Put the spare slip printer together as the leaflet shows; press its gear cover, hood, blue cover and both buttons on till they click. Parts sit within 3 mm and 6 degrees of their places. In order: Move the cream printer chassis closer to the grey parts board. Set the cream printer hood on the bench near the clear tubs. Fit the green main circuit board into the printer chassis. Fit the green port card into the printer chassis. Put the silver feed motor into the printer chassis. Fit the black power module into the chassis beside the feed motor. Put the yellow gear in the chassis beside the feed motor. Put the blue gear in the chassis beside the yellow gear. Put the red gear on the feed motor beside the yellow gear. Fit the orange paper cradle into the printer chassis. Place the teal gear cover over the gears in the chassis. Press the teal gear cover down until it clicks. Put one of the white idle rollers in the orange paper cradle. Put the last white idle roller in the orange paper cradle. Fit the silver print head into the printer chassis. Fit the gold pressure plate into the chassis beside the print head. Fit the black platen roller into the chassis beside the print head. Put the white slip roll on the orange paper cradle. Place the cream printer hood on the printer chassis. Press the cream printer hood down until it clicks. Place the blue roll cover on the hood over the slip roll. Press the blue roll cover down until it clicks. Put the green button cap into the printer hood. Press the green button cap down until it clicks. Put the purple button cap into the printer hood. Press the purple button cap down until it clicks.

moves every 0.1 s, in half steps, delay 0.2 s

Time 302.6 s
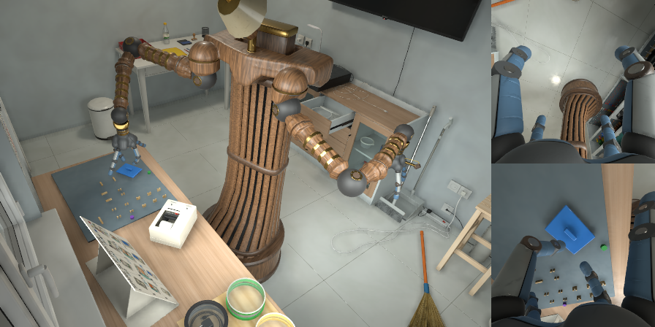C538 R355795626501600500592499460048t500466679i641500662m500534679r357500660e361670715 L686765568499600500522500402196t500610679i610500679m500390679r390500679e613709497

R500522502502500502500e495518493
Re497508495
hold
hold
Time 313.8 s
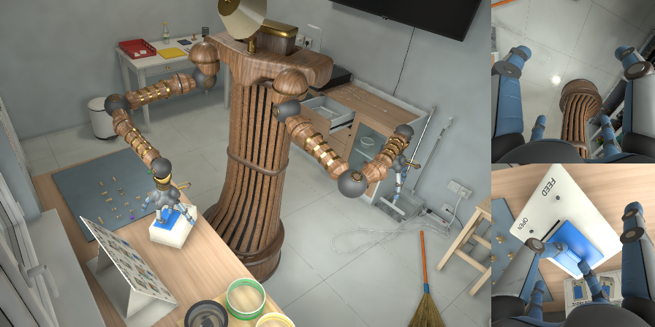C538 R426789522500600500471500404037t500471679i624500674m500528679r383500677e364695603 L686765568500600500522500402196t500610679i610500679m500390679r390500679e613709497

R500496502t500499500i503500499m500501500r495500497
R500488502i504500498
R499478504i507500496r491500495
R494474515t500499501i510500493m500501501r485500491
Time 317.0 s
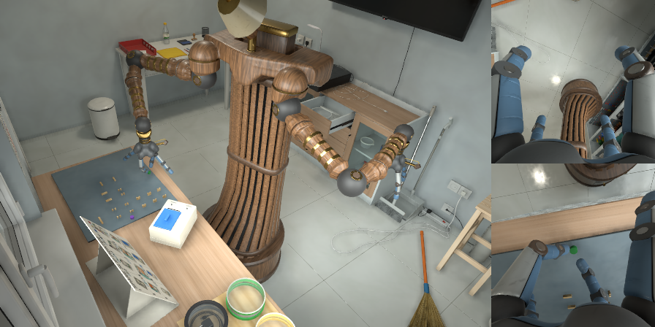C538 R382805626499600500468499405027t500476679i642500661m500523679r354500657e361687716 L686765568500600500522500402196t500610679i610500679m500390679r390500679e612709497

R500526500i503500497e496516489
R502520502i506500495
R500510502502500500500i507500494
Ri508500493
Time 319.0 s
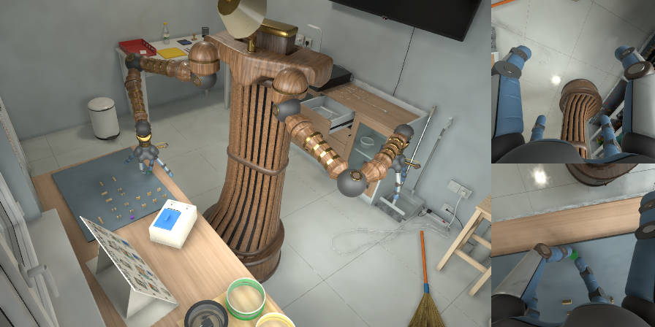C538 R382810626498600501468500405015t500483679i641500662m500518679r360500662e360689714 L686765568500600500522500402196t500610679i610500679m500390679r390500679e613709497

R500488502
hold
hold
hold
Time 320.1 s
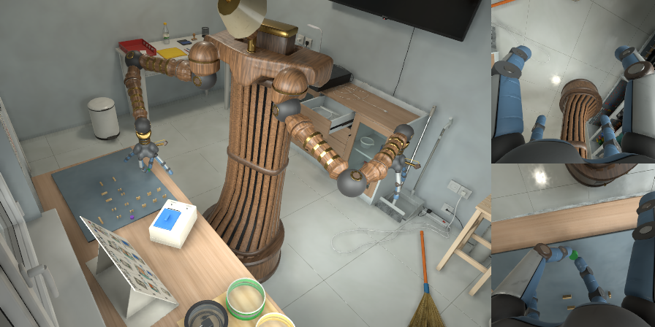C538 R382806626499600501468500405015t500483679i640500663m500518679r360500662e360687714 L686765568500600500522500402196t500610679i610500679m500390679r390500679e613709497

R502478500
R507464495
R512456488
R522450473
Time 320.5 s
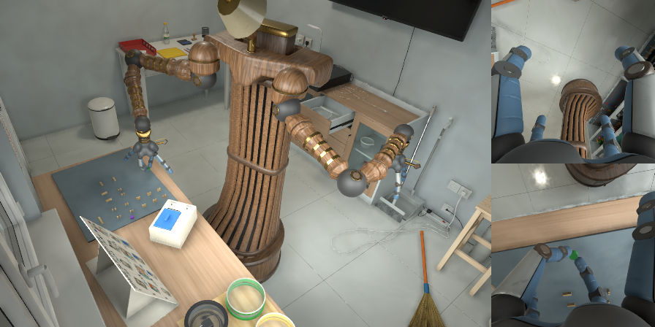C538 R382803625498600501468500405015t500483679i640500663m500518679r360500662e360685714 L686765568500600500522500402196t500610679i610500679m500390679r390500679e613709497

R534450459e478480454 Le500500500
R542458448500498500500e471490433
R547466440e469502421
R550474437
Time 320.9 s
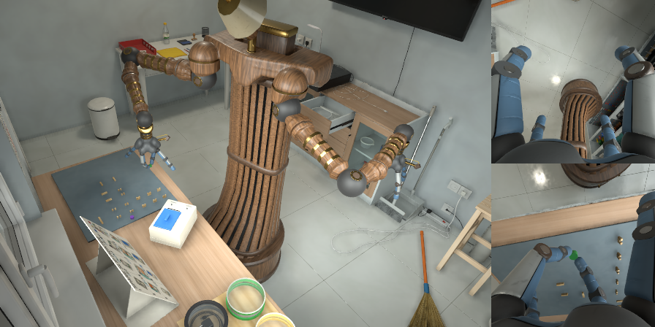C538 R388792618498600501468500405015t500483679i640500663m500518679r360500662e357680709 L686765568500600500522500402196t500610679i610500679m500390679r390500679e613709497

R552480435
R552486435500498500500
R552490435e481522396
R552492435e487522395
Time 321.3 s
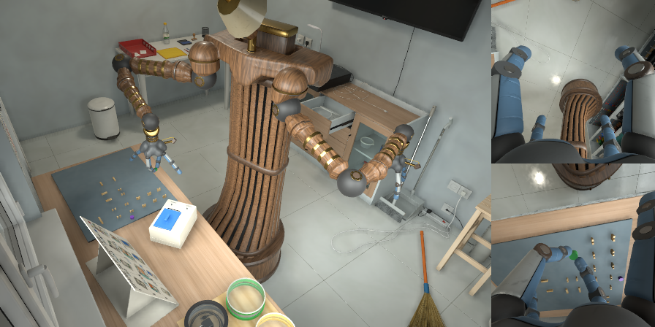C538 R399786603498600501469500405015t500483679i640500663m500518679r360500662e350683690 L686765568500600500522500402196t500610679i610500679m500390679r390500679e612709497

R550494435498498498500e495520398
R552496435
R552496435498498500500
R550500435
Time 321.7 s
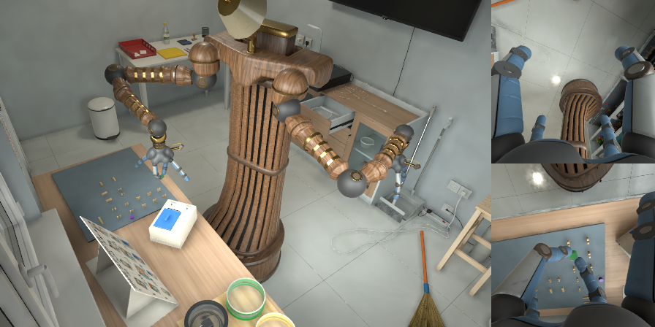C538 R411785587498600501470501405015t500483679i640500663m500518679r360500662e347687666 L686765568500600500522500402196t500610679i610500679m500390679r390500679e613709497

R552500435500498500500e515520397
R552498435e519510398
R552498433498498500500
R552500435498498500500
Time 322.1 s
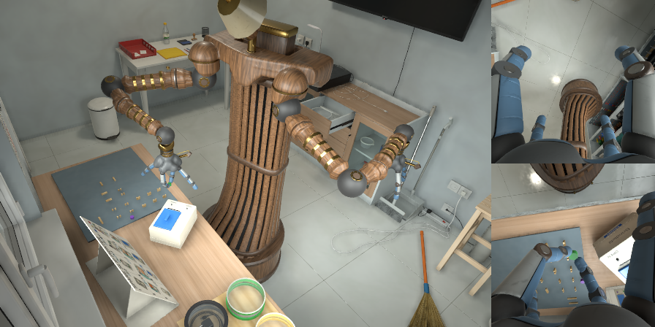C538 R422785572498600502472501404015t500483679i640500663m500518679r360500662e349692643 L686765568500600500522500402196t500610679i610500679m500390679r390500679e613709497

R552500435
R550498435498498500500e537510412
R550498437e538508419
R547500440498498500500e539510427
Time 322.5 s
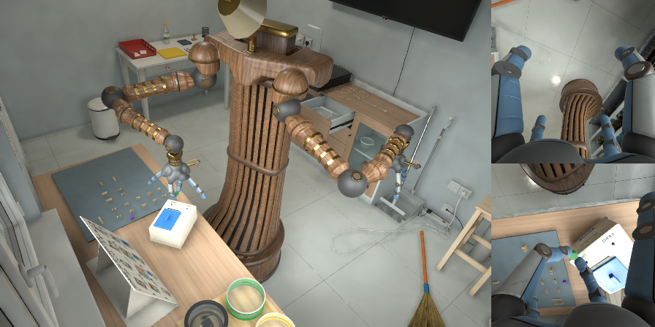C538 R435785554498600502473501404015t500483679i640500663m500518679r360500662e357696617 L686765568500600500522500402196t500610679i610500679m500390679r390500679e613709497

R542504448e538506435
R532504460e532506450
R524506473
R512510486
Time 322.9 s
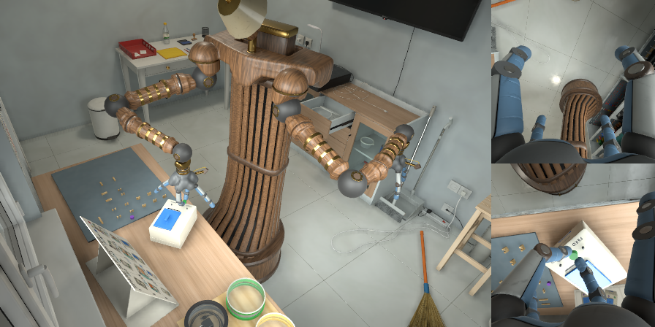C538 R445786542497600502473501404015t500483679i640500663m500518679r360500662e364697603 L686765568500600500522500402196t500610679i610500679m500390679r390500679e613709497

R503514496
R500510502500500500500
hold
R502498502
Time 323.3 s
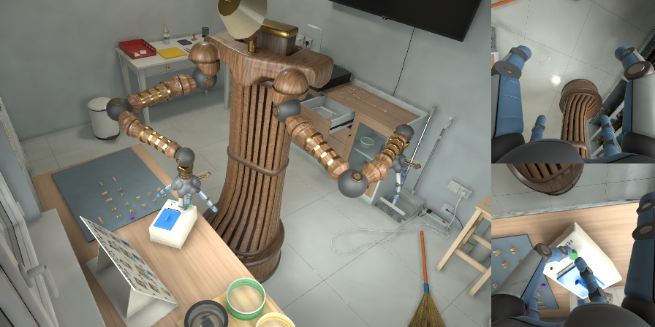C538 R446788540498600501473501404015t500483679i640500663m500518679r360500662e366699601 L686765568500600500522500402196t500610679i610500679m500390679r390500679e613709497

hold
hold
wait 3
R497498504
hold
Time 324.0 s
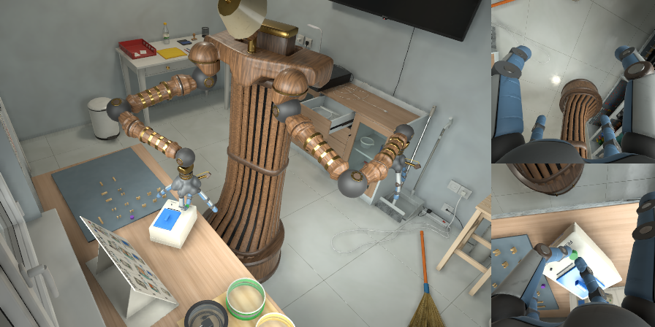C538 R447788540498600502473501404015t500483679i640500663m500518679r360500662e366699600 L686765568500600500522500402196t500610679i610500679m500390679r390500679e613709497

hold
hold
R500502502498500498500
R500504502496500497500
hold
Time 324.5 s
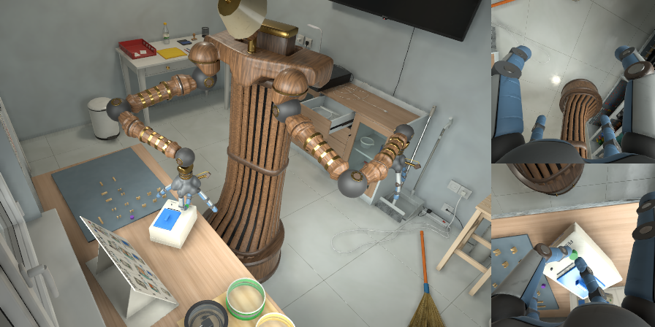C538 R446788540498600501473501404015t500483679i640500663m500518679r360500662e366699601 L686765568500600500522500402196t500610679i610500679m500390679r390500679e613709497

R497502504
R499504504
R500506502
R500506502
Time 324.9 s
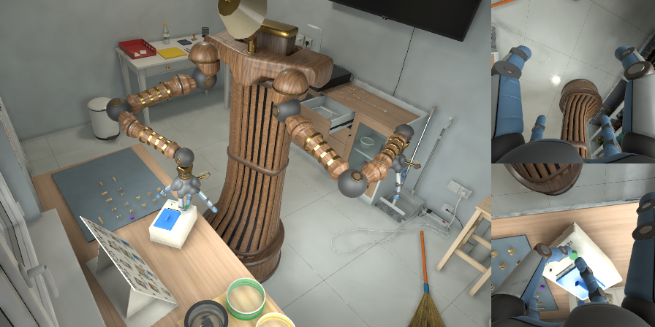C538 R446789540499600500473500404015t500483679i640500663m500518679r360500662e365700602 L686765568500600500522500402196t500610679i610500679m500390679r390500679e613709497

R499506504
hold
hold
hold
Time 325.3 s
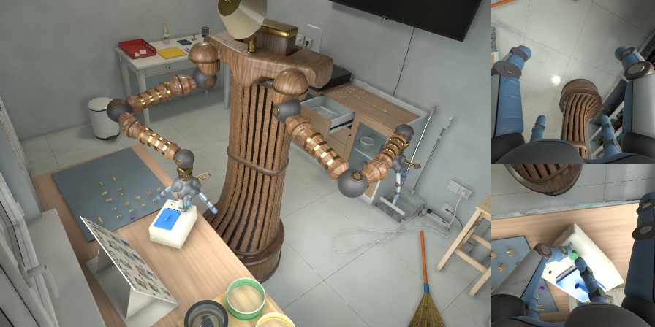C538 R446791540499600500473500404015t500483679i640500663m500518679r360500662e366702602 L686765568500600500522500402196t500610679i610500679m500390679r390500679e613709497

Rt500501500m500499500
Rt500499500m500499500
Rm500501500
Rt500498500m500502500
Rt500498500m500503500
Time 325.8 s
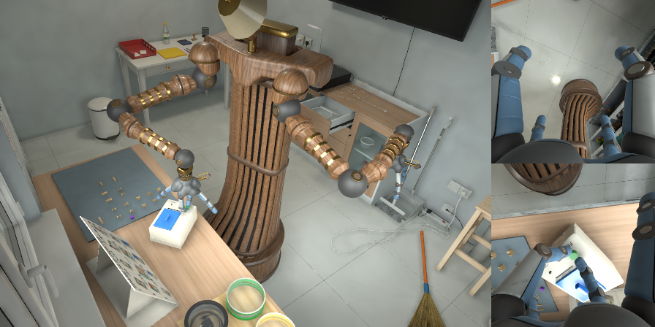C538 R446791540499600500473500404016t500482679i640500663m500518680r360500662e366702602 L686765568500600500522500402196t500610679i610500679m500390679r390500679e613709497

Rt500497500
Ri503500497r497500498
Ri504500496r496500496
R500496502i505500496r496500496
R500490502r497500497
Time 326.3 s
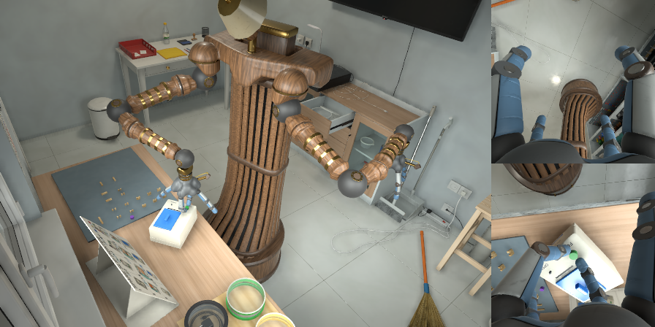C538 R446791540499600500473500404022t500479679i640500662m500521679r359500662e366702602 L686765568500600500522500402196t500610679i610500679m500390679r390500679e613709497

R500484502i502500498m500500499
R499484504
R499488504t500505500m500494500r499500500
R500494502498500498500m500495500
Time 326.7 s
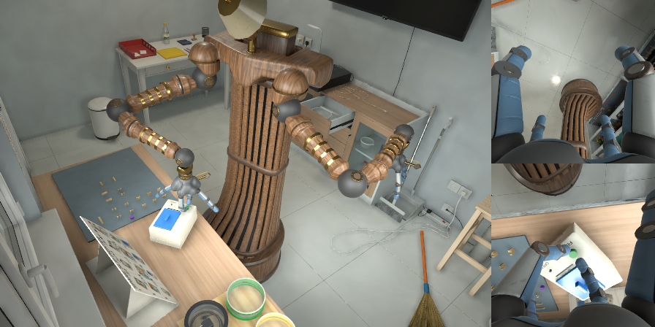C538 R446789540499600500473500404022t500479679i645500658m500521679r355500658e365701602 L686765568500600500522500402196t500610679i610500679m500390679r390500679e613709497

Rt500506500m500495500
R500502502t500506500m500494500
R500502502t500506500m500495500
R500502502t500506500m500494500
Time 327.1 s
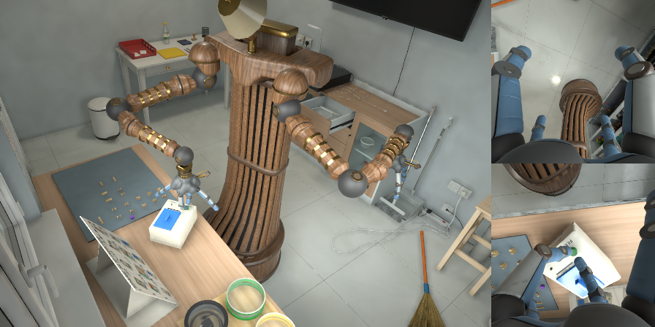C538 R446788540500600499473499404013t500484679i646500657m500516679r354500657e365700603 L686765568500600500522500402196t500610679i610500679m500390679r390500679e613709497

Rt500506499m500494499
Rm500494499
Rt500504498i499500501m500494497r501500501
R500502502t500507496i495500505m500490494r505500504
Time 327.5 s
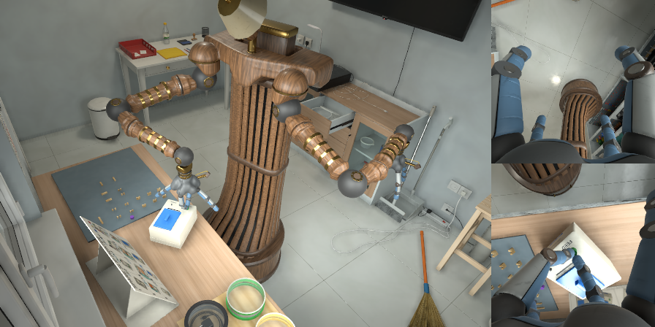C538 R446788540500600499473499404000t500491679i646500657m500510679r354500658e365701603 L686765568500600500522500402196t500610679i610500679m500390679r390500679e613709497

R500506502i492500506r508500507
R499510504i492500506r508500506
R497514504i492500506m500490494r508500506
R497518504i492500505r508500506
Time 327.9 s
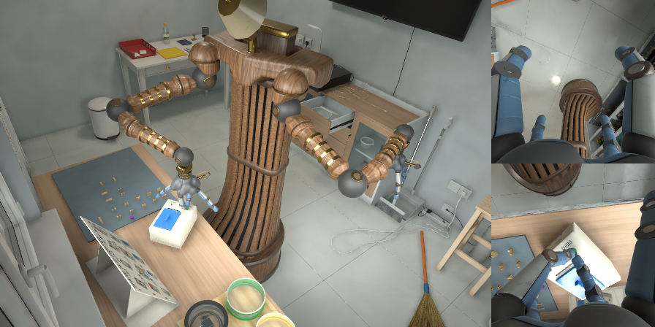C538 R447789539500600499474499404000t500492679i642500661m500509679r358500661e365701603 L686765568500600500522500402196t500610679i610500679m500390679r390500679e613709497

R497520504i492500505r508500505
R497520504i492500505r508500505
R497522504i492500505r508500505
R497524504i492500505r508500505
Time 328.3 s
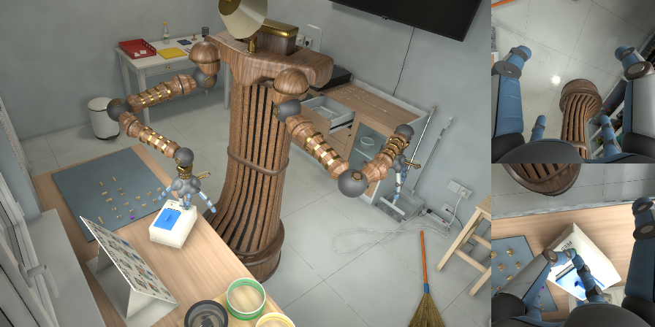C538 R447789540500600499474499404000t500492679i631500668m500510679r368500669e365702603 L686765568499600500522500402196t500610679i610500679m500390679r390500679e613709497

Ri491500504r507500504
Ri491500504r504500502
hold
Ri497500502r502500501
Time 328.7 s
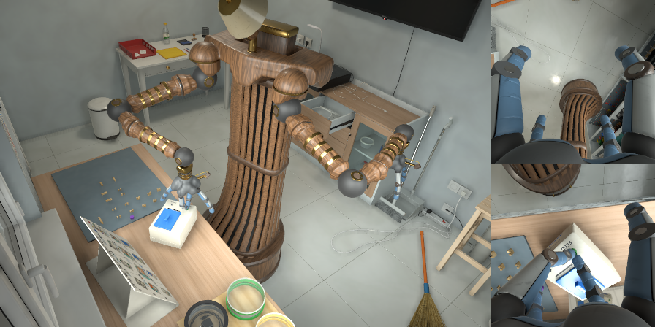C538 R447789540500600499474499404000t500492679i622500674m500510679r378500675e365702603 L686765568499600500522500402196t500610679i610500679m500390679r390500679e613709497

hold
hold
R498496502t500505497i503500499m500491495r499500499
R497490504t500500498i514500492m500497497r488500493
R497480504t500494499i524500485m500504499r483500490
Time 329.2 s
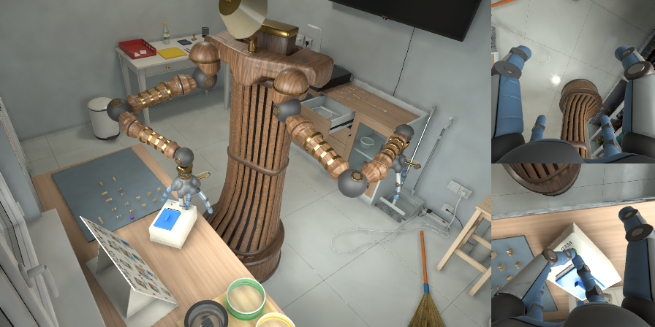C538 R447789540500600499474499404000t500492679i616500677m500510679r381500676e365702603 L686765568499600500522500402196t500610679i610500679m500390679r390500679e612709497

R495466503500502500500t500497500i521500486m500503501r484500489
R479456505500508500500t500492501i514500490m500508501r486500490
R457454504500516500500t500489501i508500494m500512501r489500491e480470525
R427470503500526500500i505500496r492500493e471474544
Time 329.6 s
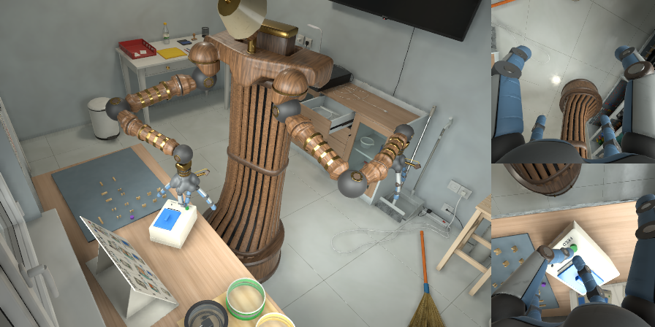C538 R445784540500600500472500404004t500488678i638500663m500512678r364500666e364700603 L686765568500600500522500402196t500610679i610500679m500390679r390500679e613709497

R401488502500536500500t500494500i504500497e467492562
R389496502502540498500r495500496e466498570
R384498503502542498500r495500496e472498565
R382500503500538500500e477498561
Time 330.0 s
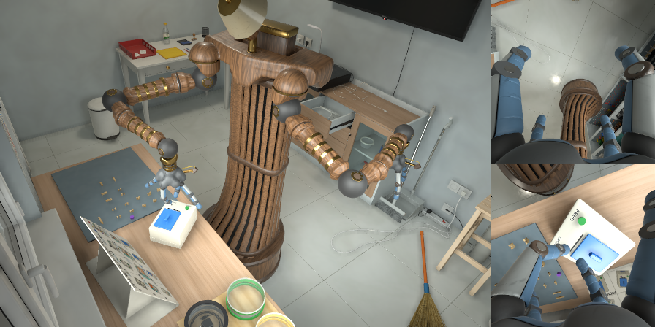C538 R427778540500600500451500413025t500477679i645500658m500522679r358500661e358695614 L686765568499600500522500402196t500610679i610500679m500390679r390500679e613709497

R384502503500532502500r499500499e479496558
R384512503500518502500e485502550
R389524502e490510541
R403550502e496524530
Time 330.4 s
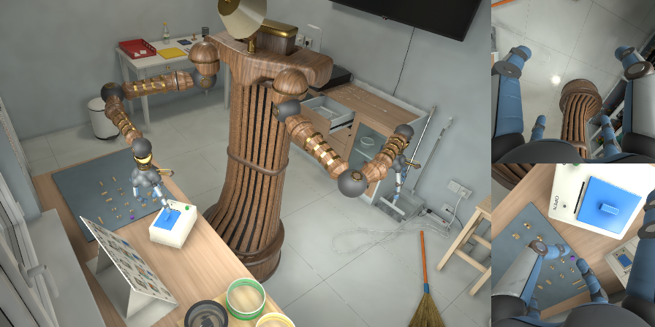C538 R398779540501600501429501429026t500477679i646500658m500523679r355500659e351695632 L686765568499600500522500402196t500610679i610500679m500390679r390500679e613709497

R421572503e499532520
R447586504e505542507
R471586504e508546499
R490568503e509536495
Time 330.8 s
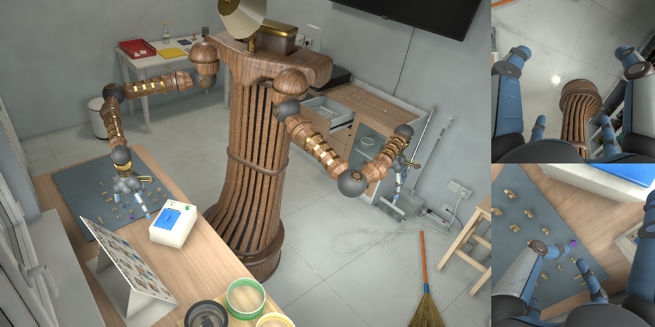C538 R381791540501600501429501429026t500477679i646500658m500523679r355500659e350699637 L686765568500600500522500402196t500610679i610500679m500390679r390500679e613709497

R500544502e507524495
R502520502
hold
hold
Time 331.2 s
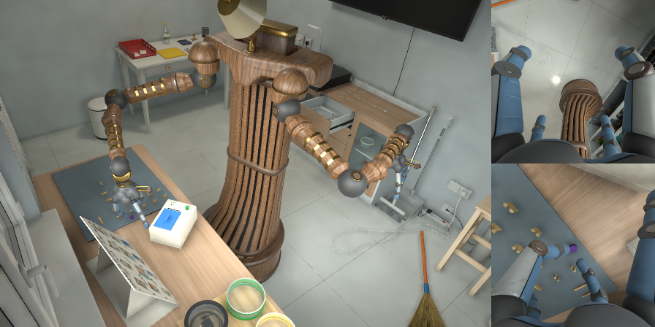C538 R379805540500600501429501429026t500477679i646500658m500523679r355500659e352707638 L686765568500600500522500402196t500610679i610500679m500390679r390500679e613709497

R502514502498502500500
R502528502
R502530502
R502522502
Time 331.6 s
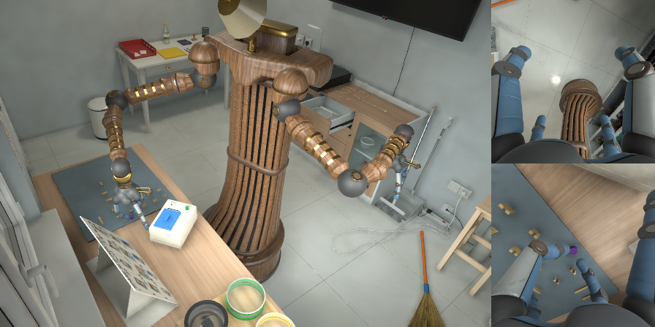C538 R379807540500600500429500430026t500477679i646500658m500523679r355500659e352709638 L686765568500600500522500402196t500610679i610500679m500390679r390500679e613709497

R502510502
hold
Rt500504500m500496500
hold
Rt500505500m500495500
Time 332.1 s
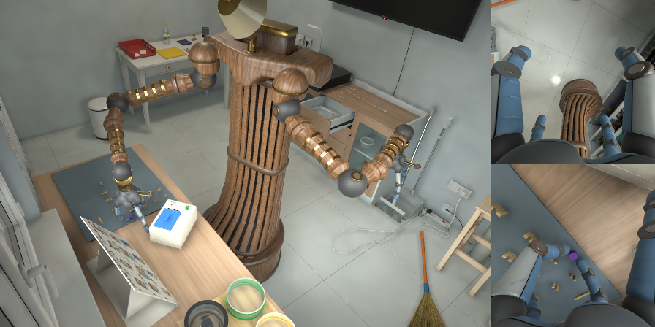C538 R379811540500600500429500430026t500477679i646500658m500523679r355500659e353712638 L686765568500600500522500402196t500610679i610500679m500390679r390500679e613709497

Rt500505500m500495500
Rm500495500
Rm500498500
Rt500501499i498500502m500498498r500500499
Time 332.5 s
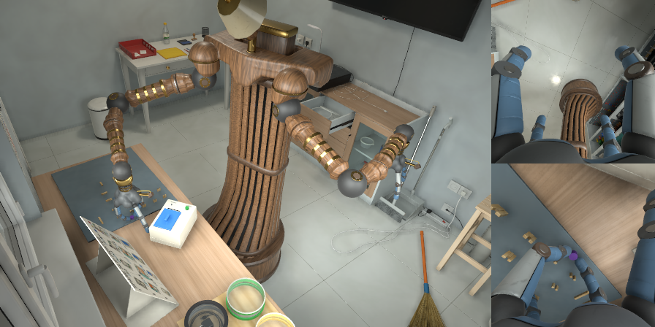C538 R379811540500600500429500430016t500482679i646500658m500519679r355500659e353712638 L686765568500600500522500402196t500610679i610500679m500390679r390500679e613709497

Ri496500503r501500501
Ri495500504r501500501
Rm500498499
R500498502
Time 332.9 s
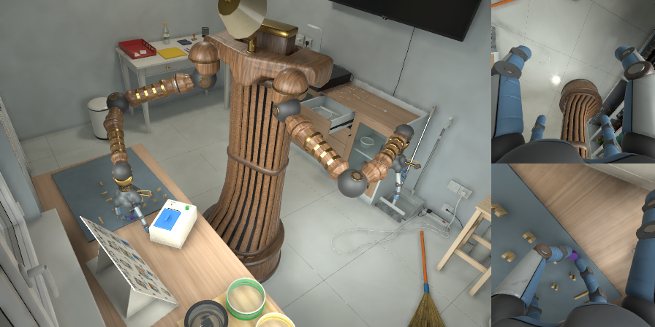C538 R379811540500600500429500430015t500483679i643500660m500518679r358500661e353712638 L686765568500600500522500402196t500610679i610500679m500390679r390500679e613709497

R500492502
R500486502i499500501r501500500
R500480502
R500478502e497484495
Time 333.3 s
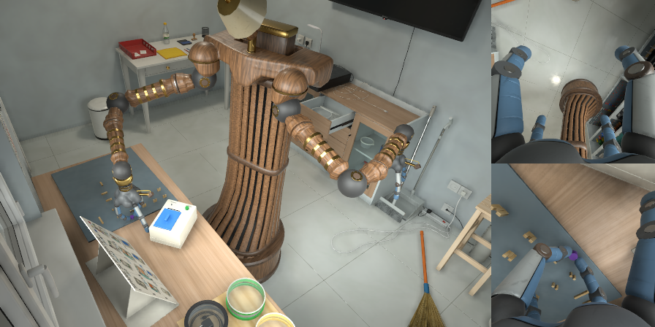C538 R379810540500600500429500430015t500483679i641500662m500518679r357500661e353712638 L686765568500600500522500402196t500610679i610500679m500390679r390500679e613709497

R499482504i499500501r502500502
R499488504
hold
hold
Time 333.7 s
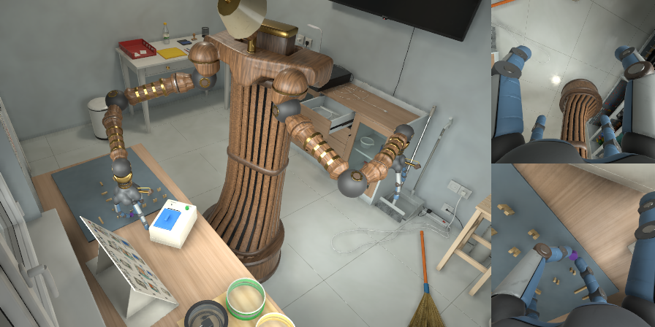C538 R379806540500600500429500430015t500483679i640500663m500518679r359500662e352708638 L686765568500600500522500402196t500610679i610500679m500390679r390500679e613709497

hold
R500488502
R500474502
R502458502
R504446503e494470497
